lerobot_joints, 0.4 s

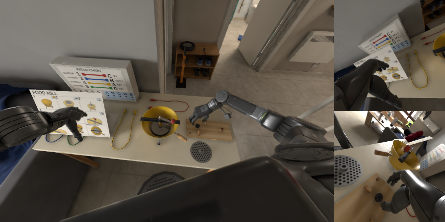R joints 26 56 -46 80 101 -63 -84, 386 -320 802, 0 1 -100, 11 99 1, 55, tips 15 12 124, 24 82 125, 6 82 125, -10 41 66, -22 39 59. L joints 77 72 -86 135 47 -72 70, 385 253 1029, 0 0 -100, -100 0 0, 96, tips 15 12 123, 21 -106 124, 4 -106 125, -13 -107 122, -28 -104 102. Torso joints 386. Base. Head -16 54. Camera 61 -20 1468, 56 -16 -81, -27 -96 0
{"right_j1.pos": 26.5, "right_j2.pos": 55.8, "right_j3.pos": -45.8, "right_j4.pos": 79.9, "right_j5.pos": 101.0, "right_j6.pos": -62.9, "right_j7.pos": -84.3, "right_grip.pos": 57, "right_thumb_x.pos": 15.2, "right_thumb_y.pos": 11.6, "right_thumb_z.pos": 124.0, "right_index_x.pos": 23.9, "right_index_y.pos": 81.7, "right_index_z.pos": 125.4, "right_middle_x.pos": 6.0, "right_middle_y.pos": 81.8, "right_middle_z.pos": 125.1, "right_ring_x.pos": -9.6, "right_ring_y.pos": 40.6, "right_ring_z.pos": 65.6, "right_little_x.pos": -21.7, "right_little_y.pos": 39.4, "right_little_z.pos": 59.5, "left_j1.pos": 77.0, "left_j2.pos": 72.3, "left_j3.pos": -85.6, "left_j4.pos": 135.5, "left_j5.pos": 47.1, "left_j6.pos": -72.0, "left_j7.pos": 69.9, "left_grip.pos": 100, "left_thumb_x.pos": 15.0, "left_thumb_y.pos": 12.0, "left_thumb_z.pos": 123.1, "left_index_x.pos": 21.1, "left_index_y.pos": -105.7, "left_index_z.pos": 124.2, "left_middle_x.pos": 4.0, "left_middle_y.pos": -106.2, "left_middle_z.pos": 125.3, "left_ring_x.pos": -12.5, "left_ring_y.pos": -106.9, "left_ring_z.pos": 121.5, "left_little_x.pos": -28.1, "left_little_y.pos": -104.4, "left_little_z.pos": 102.2, "t1.pos": 385.6, "forward.pos": 0.0, "left.pos": 0.0, "turn_left.pos": 0.0, "pan.pos": -15.7, "tilt.pos": 54.3}

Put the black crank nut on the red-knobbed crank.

{"right_j1.pos": 28.1, "right_j2.pos": 52.0, "right_j3.pos": -46.8, "right_j4.pos": 72.1, "right_j5.pos": 100.5, "right_j6.pos": -67.2, "right_j7.pos": -93.2, "right_grip.pos": 57, "right_thumb_x.pos": 15.3, "right_thumb_y.pos": 12.0, "right_thumb_z.pos": 124.1, "right_index_x.pos": 23.8, "right_index_y.pos": 81.8, "right_index_z.pos": 125.4, "right_middle_x.pos": 5.9, "right_middle_y.pos": 81.7, "right_middle_z.pos": 125.1, "right_ring_x.pos": -9.6, "right_ring_y.pos": 40.8, "right_ring_z.pos": 64.9, "right_little_x.pos": -21.5, "right_little_y.pos": 39.5, "right_little_z.pos": 59.5, "left_j1.pos": 77.0, "left_j2.pos": 72.3, "left_j3.pos": -85.6, "left_j4.pos": 135.5, "left_j5.pos": 47.1, "left_j6.pos": -72.0, "left_j7.pos": 69.9, "left_grip.pos": 100, "left_thumb_x.pos": 15.0, "left_thumb_y.pos": 12.0, "left_thumb_z.pos": 123.1, "left_index_x.pos": 21.1, "left_index_y.pos": -105.6, "left_index_z.pos": 124.2, "left_middle_x.pos": 4.0, "left_middle_y.pos": -106.2, "left_middle_z.pos": 125.3, "left_ring_x.pos": -12.5, "left_ring_y.pos": -106.9, "left_ring_z.pos": 121.5, "left_little_x.pos": -28.1, "left_little_y.pos": -104.4, "left_little_z.pos": 102.2, "t1.pos": 385.6, "forward.pos": 0.0, "left.pos": 0.0, "turn_left.pos": 0.0, "pan.pos": -15.6, "tilt.pos": 54.2}
